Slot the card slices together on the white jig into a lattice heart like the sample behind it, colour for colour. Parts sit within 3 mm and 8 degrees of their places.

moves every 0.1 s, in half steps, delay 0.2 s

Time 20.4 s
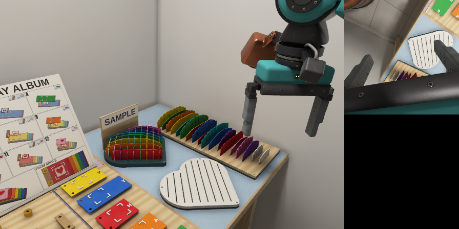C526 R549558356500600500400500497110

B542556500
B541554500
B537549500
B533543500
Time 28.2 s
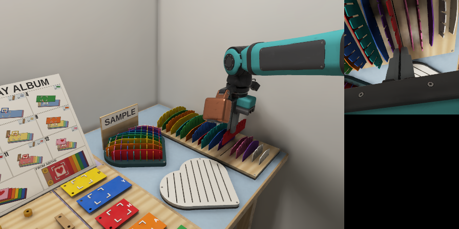C526 R555598431500600500577500437001

R482492401504454498500
R481500399504452498500
R480500398504452498500
R480500398504454498500
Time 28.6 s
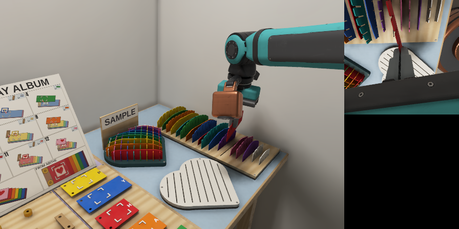C526 R552591416501600503590500457001

R480500398502454499500
R481504399503454501500
R482520406503456501500
R485540415503462501500
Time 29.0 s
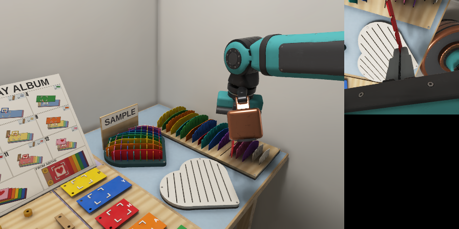C526 R548592398501600506599500485001

R491570444502474499500
R494586471
R498578492
R501556497
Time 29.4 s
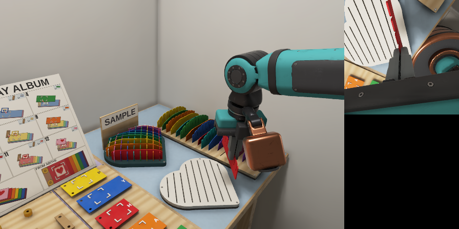C526 R545601385500600508600500507001

R501528497
hold
hold
hold
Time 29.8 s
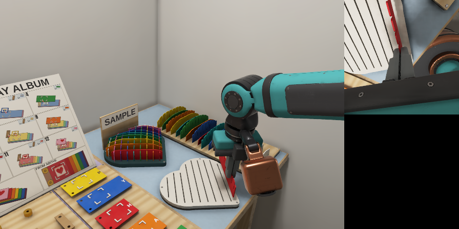C526 R545610385500600508600500507001

R498504501
R496510500499500498500
R494510501
R495504498
R499500498
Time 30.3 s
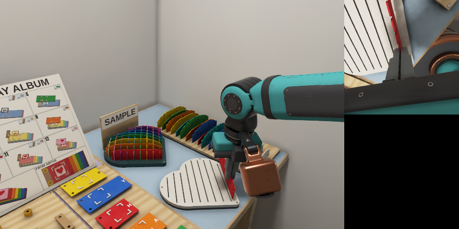C526 R545612385500600507600499507001

R504500498
R504500498
R499502498
R499504498498500501500
